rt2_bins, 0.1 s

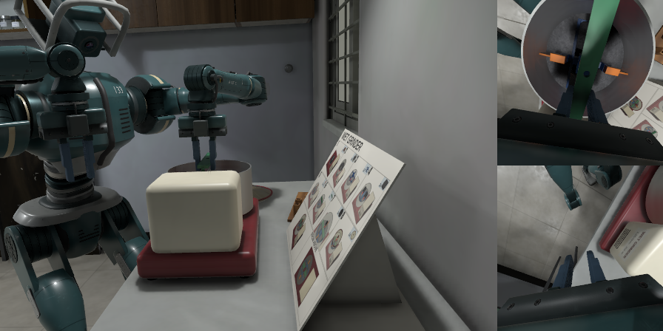R 325 -179 229, -1 1 -100, 26 97 1, 26. L 373 114 193, 0 -1 -100, 81 58 0, 25. Base. Camera 1026 -546 379, -61 77 -20, 79 61 -5

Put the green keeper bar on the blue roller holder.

0 128 128 128 128 128 128 194 128 128 127 128 128 128 230 128 128 128
